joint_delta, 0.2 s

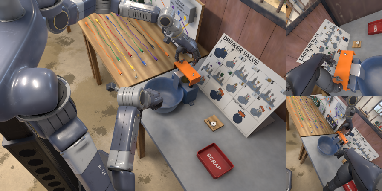R joints 56 53 -96 127 42 -73 23, 362 -62 233, 0 0 -100, 71 70 0, 96, tips 15 -12 123, 24 105 124, 6 106 125, -10 40 66, -22 39 60. L joints 44 72 -89 72 74 -49 -2, 620 193 203, 0 1 -100, -86 50 1, 65, tips 15 -6 125, 24 -87 126, 7 -86 126, -10 -40 66, -21 -40 59. Torso joints 719. Base. Camera 225 -578 978, 15 61 -78, 97 -24 -1

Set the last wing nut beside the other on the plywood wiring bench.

Rt500500500i499500500r500500499l501500500 L520495496520495498501482t500491500i500510500m500512500r500500500l500500500 B500500500
